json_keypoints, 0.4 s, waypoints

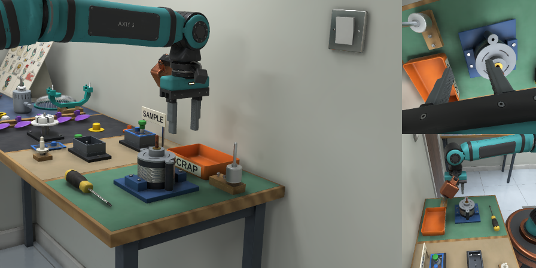R 706 -151 152, 0 -1 -100, -94 33 0, 54. Camera -278 -803 442, 83 51 -25, 53 -85 4
{"arm": {"points": [706.1, -150.8, 271.8, 741.1, -163.6, 151.8, 671.2, -139.3, 151.7]}}

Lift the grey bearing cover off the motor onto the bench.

{"arm": {"points": [664.9, -104.6, 260.6, 699.5, -116.8, 140.6, 630.0, -91.5, 140.7]}}
